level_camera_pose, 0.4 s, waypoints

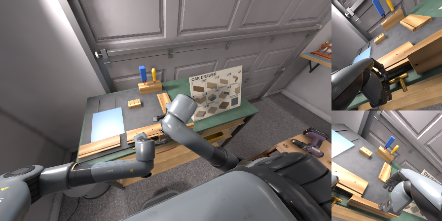R 28 443 335, 4 100 2, -15 -1 99, 36, tips 17 20 123, 26 73 125, 6 73 124, -15 73 121. L -118 610 272, 0 100 1, 51 1 -86, 0, tips 17 -34 108, 25 -55 110, 6 -45 63, -14 -42 57. Base. Camera 634, 0 75 66, 100 0 0
R507611334504600502485499599036t500500500i500500500m500500500r500500500 L471652318500600501551501414000t500500500i500500500m500500500r500500500 B500500500

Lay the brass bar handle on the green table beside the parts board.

Ri500499500 L471655318t504489495i499512491
